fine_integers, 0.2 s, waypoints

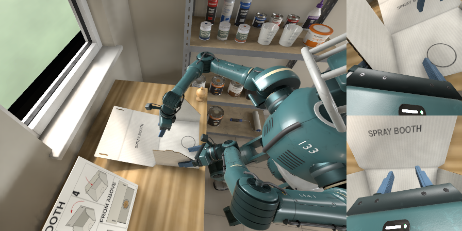R 505 -254 63, 28 0 -96, -12 -99 -4, 58. L 411 -99 41, 76 -27 -59, -58 -70 -43, 107. Base. Camera 531 203 783, -11 -59 -80, -98 19 0
50493,-25364,6254,-30838,1983,-4367,5770,41096,-9884,4050,-24501,11811,-13692,10724,0,0,0

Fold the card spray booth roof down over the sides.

53971,-27142,9443,-29931,3034,-4485,1770,41327,-9808,2308,-24123,12001,-13076,11000,7,-21,-3
